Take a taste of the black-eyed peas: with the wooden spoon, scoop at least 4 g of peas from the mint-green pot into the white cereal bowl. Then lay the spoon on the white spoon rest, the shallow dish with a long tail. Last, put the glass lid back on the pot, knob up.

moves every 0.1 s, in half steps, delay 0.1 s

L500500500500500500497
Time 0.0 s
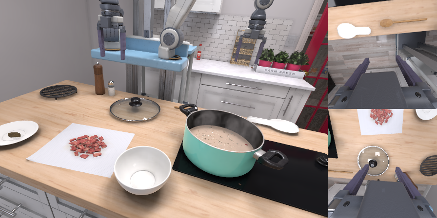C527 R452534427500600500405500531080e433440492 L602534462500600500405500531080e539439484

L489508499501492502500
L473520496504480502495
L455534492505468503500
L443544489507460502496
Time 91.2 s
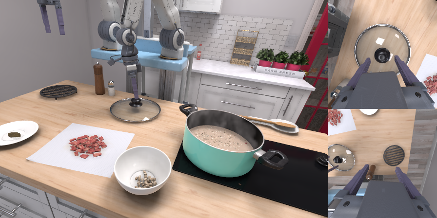C527 R382519458500600500410500544080e420434517 L473577440516599503520500402072e483447460

hold
hold
hold
hold
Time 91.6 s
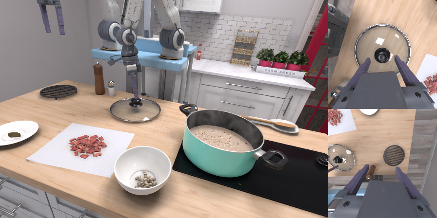C527 R382519458500600500410500544080e420434517 L473577440516599503520500402072e483447460

L501524502
L503548500500500500492
L503560500
L502552499
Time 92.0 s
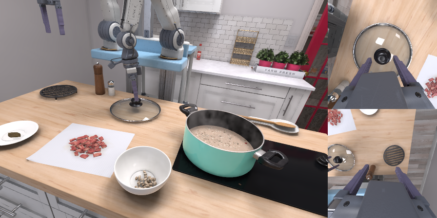C527 R382519458500600500410500544080e420434517 L474582440516599503520500402064e481449458

L500532500
hold
hold
L500500500500500500492
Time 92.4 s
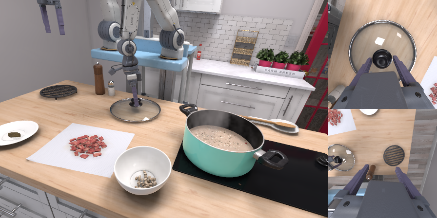C527 R382519458500600500410500544080e420434517 L474587440516599503520500402064e477454453

hold
hold
hold
L500498500500500500460
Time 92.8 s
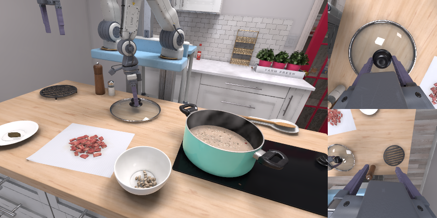C527 R382519458500600500410500544080e420434517 L474587440516599503520500402056e477454453

L500498500500500500460
L500498500500500500490
L500498500500500500490
L500498500500500500490
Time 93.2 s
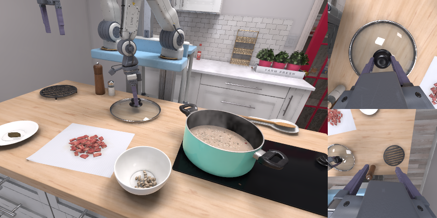C527 R382519458500600500410500544080e420434517 L474587440516599503520500402048e477454453

hold
hold
hold
hold
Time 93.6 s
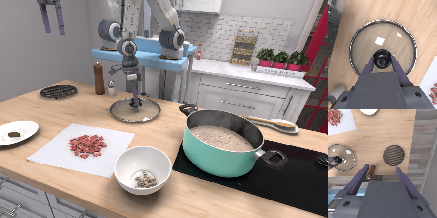C527 R382519458500600500410500544080e420434517 L474587440516599503520500402048e477454453

hold
L500496500
hold
hold
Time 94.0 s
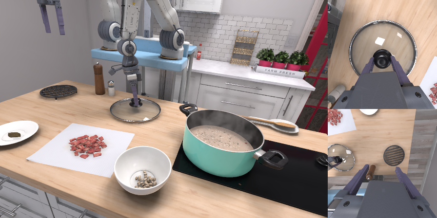C527 R382519458500600500410500544080e420434517 L474587440516599503520500402048e477454453

hold
hold
hold
hold
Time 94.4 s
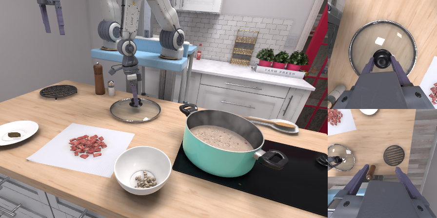C527 R382519458500600500410500544080e420434517 L474587440516599503520500402048e477454453

hold
hold
hold
hold
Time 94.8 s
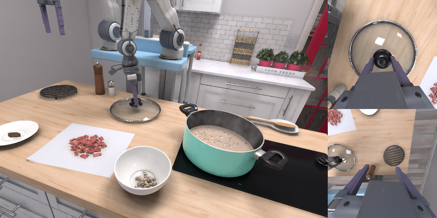C527 R382519458500600500410500544080e420434517 L474587440516599503520500402048e477454453

hold
hold
hold
L500488500
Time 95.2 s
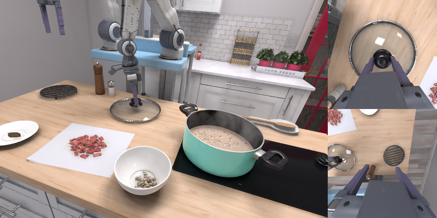C527 R382519458500600500410500544080e420434517 L474587440516599503520500402048e477454453

L498476501
L498468501
L501466502
L500464500
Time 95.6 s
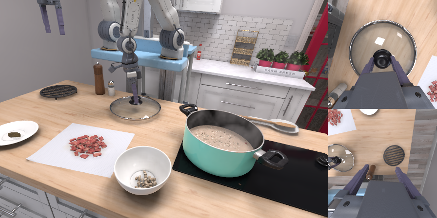C527 R382519458500600500410500544080e420434517 L474584440516599503520500402048e478452455

L500468500
L500476500
L500488500
hold
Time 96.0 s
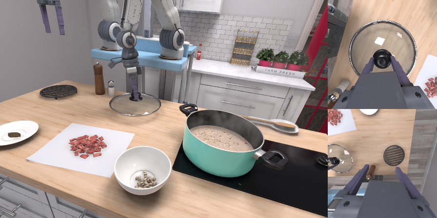C527 R382519458500600500410500544080e420434517 L474579440516599503520500402048e482448459

hold
hold
hold
L500498500
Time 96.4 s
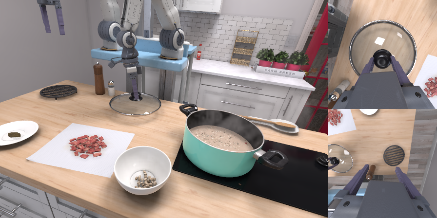C527 R382519458500600500410500544080e420434517 L474579440516599503520500402048e482448459

hold
hold
L500498500
hold
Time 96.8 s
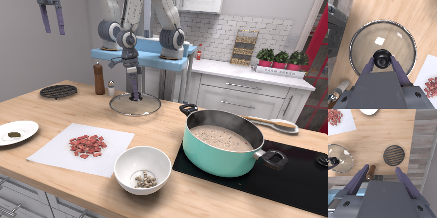C527 R382519458500600500410500544080e420434517 L474580440516599503520500402048e481448459

hold
hold
hold
hold
